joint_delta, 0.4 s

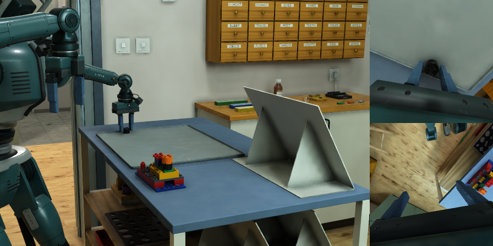R joints 118 51 -94 117 -66 98 -113, 369 -194 286, 0 0 -100, 0 100 0, 110. L joints 97 127 -112 97 -96 73 -62, 125 642 24, 0 0 -100, -56 -83 -1, 37. Torso joints 431. Base. Camera 1049 -1260 503, -32 92 -21, 95 32 0

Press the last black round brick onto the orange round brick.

L500500499500500500500484
